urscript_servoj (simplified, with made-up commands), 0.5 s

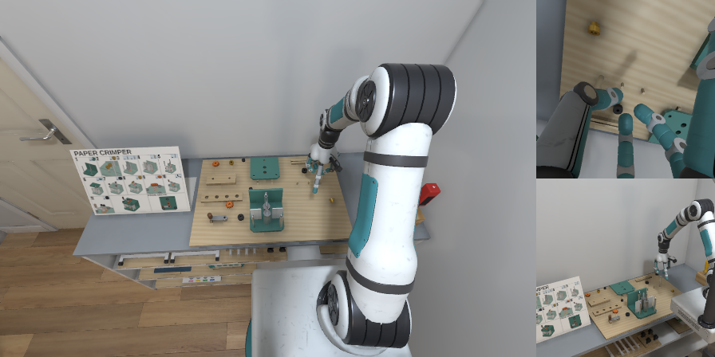R joints 6 33 105 1 42 -61, 581 -50 182, -1 1 -100, 59 81 0, 21, tips 0 -19 147, 112 -37 129, 11 14 147, -11 15 146, -113 -36 129. Torso joints 768. Base. Camera 16 183 905, 59 -3 -81, -5 -100 0
servoj([0.1023, 0.5786, 1.8327, 0.0168, 0.7388, -1.0588])
rq_move(222)
set_thumb([0.000, -0.019, 0.147])
set_index([0.112, -0.037, 0.129])
set_middle([0.011, 0.014, 0.147])
set_ring([-0.011, 0.015, 0.146])
set_little([-0.113, -0.036, 0.129])
set_torso([0.768])
set_base([0.000, 0.000, 0.0000])

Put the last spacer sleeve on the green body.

servoj([0.1682, 0.7465, 1.6374, 0.0022, 0.7557, -0.9602])
set_index([0.112, -0.037, 0.130])
set_middle([0.011, 0.015, 0.147])
set_ring([-0.010, 0.014, 0.147])
set_little([-0.112, -0.036, 0.130])
set_base([0.000, 0.000, 0.0002])
